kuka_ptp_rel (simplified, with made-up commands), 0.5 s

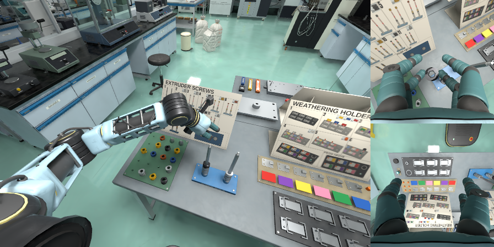R joints 17 113 2 107 -63 101 107, 359 -427 432, 0 0 -100, 0 100 0, 112, tips 19 -66 131, 19 66 131, -19 66 131, -19 -66 131. L joints 49 40 -54 117 45 -74 120, 527 68 256, 54 -34 -77, -54 -84 0, 36, tips 19 26 132, 19 -26 131, -19 -21 133, -19 20 133. Torso joints 773. Base. Head 19 46. Camera 129 25 686, 66 23 -72, 32 -95 0

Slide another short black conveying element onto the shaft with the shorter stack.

R: PTP_REL {A1 0.09, A2 -0.03, A3 -0.06, A4 0.19, A5 -0.02, A6 -0.05, A7 0.14}
L: PTP_REL {A1 5.02, A2 -14.60, A3 -7.24, A4 -1.50, A5 -3.95, A6 -5.38, A7 4.46}
